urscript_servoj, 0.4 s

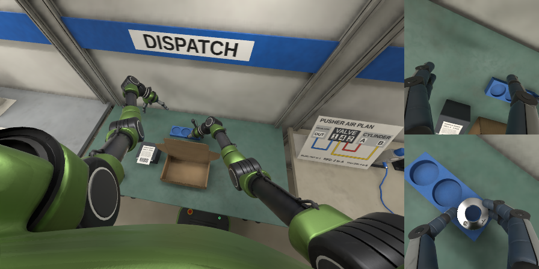R joints -28 30 44 48 -66 42, 609 162 906, 44 33 -83, 71 -69 10, 49, tips 0 -34 144, 12 27 146, -12 38 147. L joints 27 44 43 40 -90 78, 677 440 1001, 6 2 -100, 30 -95 0, 126, tips 0 75 145, 12 -74 147, -12 -74 147. Torso joints 789. Base. Camera 102 15 1778, 49 9 -87, 19 -98 0
servoj([-0.4945, 0.5310, 0.7726, 0.8305, -1.1538, 0.7293]) # right
rq_move(155) # right
set_thumb([0.000, -0.034, 0.144]) # right
set_index([0.012, 0.027, 0.146]) # right
set_middle([-0.012, 0.038, 0.147]) # right
servoj([0.4654, 0.7613, 0.7444, 0.6980, -1.5741, 1.3642]) # left
rq_move(0) # left
set_thumb([0.000, 0.075, 0.145]) # left
set_index([0.012, -0.074, 0.147]) # left
set_middle([-0.012, -0.074, 0.147]) # left
set_torso([0.789])
set_base([0.000, 0.000, 0.0000])

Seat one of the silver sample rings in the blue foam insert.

servoj([-0.4948, 0.5329, 0.7656, 0.8303, -1.1521, 0.7272]) # right
rq_move(114) # right
set_thumb([0.000, -0.046, 0.145]) # right
set_index([0.012, 0.041, 0.146]) # right
set_middle([-0.012, 0.044, 0.147]) # right
servoj([0.4654, 0.7636, 0.7391, 0.6981, -1.5722, 1.3627]) # left
set_base([0.000, 0.000, 0.0002])
